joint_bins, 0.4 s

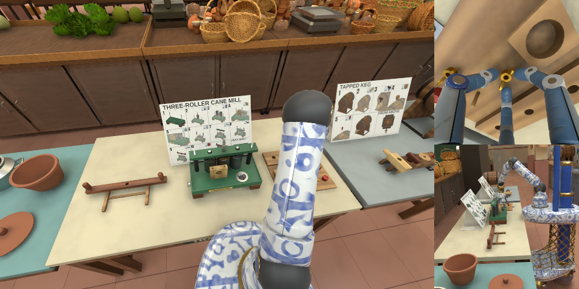R joints 12 41 -28 103 26 43 -75, 449 -264 29, -1 -1 -100, 93 36 -1, 29, tips 0 -22 146, 19 11 146, -20 11 146. Torso joints 459. Base. Head -5 48. Camera 19 144 721, 67 -6 -74, -9 -100 0

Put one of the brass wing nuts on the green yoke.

129 129 129 128 128 127 126 28 128 132 128 125 126 128 132 126 128 128 128 128 128 128 128
